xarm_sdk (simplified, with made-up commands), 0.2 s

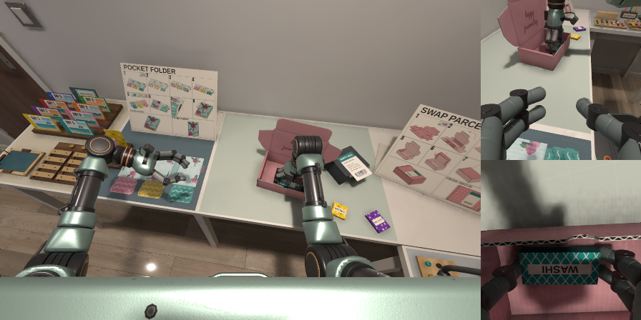R 490 -197 833, 0 0 -100, 32 95 0, 80, tips 0 -50 146, 12 48 146, -12 47 147. L 467 192 969, -1 -88 -47, -100 1 0, 34, tips 0 26 145, 12 -25 147, -12 -25 147. Base. Head 0 56. Camera 125 0 1545, 56 0 -83, 0 -100 0
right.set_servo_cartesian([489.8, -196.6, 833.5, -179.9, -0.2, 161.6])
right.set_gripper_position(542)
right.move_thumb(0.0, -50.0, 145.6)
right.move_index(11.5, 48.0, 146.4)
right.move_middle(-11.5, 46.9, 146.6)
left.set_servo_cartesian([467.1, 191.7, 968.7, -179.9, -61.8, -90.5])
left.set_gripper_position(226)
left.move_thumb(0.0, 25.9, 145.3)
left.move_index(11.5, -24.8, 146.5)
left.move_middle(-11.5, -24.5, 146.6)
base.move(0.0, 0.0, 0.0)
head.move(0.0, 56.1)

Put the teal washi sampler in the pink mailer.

right.set_servo_cartesian([489.7, -197.2, 822.7, -180.0, 0.0, 161.6])
right.set_gripper_position(444)
right.move_thumb(0.0, -44.0, 145.6)
right.move_index(11.5, 42.5, 146.4)
right.move_middle(-11.5, 42.9, 146.6)
left.set_servo_cartesian([467.1, 191.9, 968.7, -179.8, -61.7, -90.5])
left.set_gripper_position(225)
left.move_thumb(0.0, 26.2, 145.2)
left.move_index(11.5, -24.7, 146.1)
left.move_middle(-11.5, -24.4, 146.7)
